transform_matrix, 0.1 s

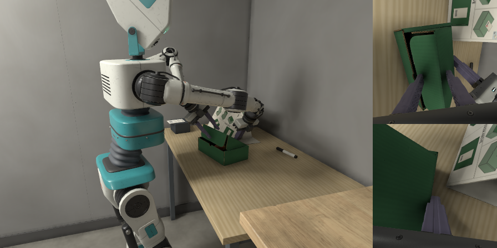R 593 2 846, -2 53 -85, 100 3 0, 0. L 451 16 918, 59 -15 -79, 81 3 59, 54. Base. Camera -235 -1009 1342, 44 85 -29, 89 -46 -2
right matrix: -0.028 0.999 -0.017 0.593 0.848 0.033 0.529 0.002 0.529 0.000 -0.848 0.846; gripper: 0.000
left matrix: 0.071 0.806 0.587 0.451 0.988 0.025 -0.154 0.016 -0.139 0.591 -0.795 0.918; gripper: 0.054
base: 0.000 0.000 0.000

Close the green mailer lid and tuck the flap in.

right matrix: -0.027 0.999 -0.019 0.592 0.848 0.034 0.529 0.002 0.529 -0.002 -0.849 0.846
left matrix: 0.078 0.768 0.636 0.455 0.988 0.025 -0.151 0.016 -0.132 0.640 -0.757 0.916; gripper: 0.051
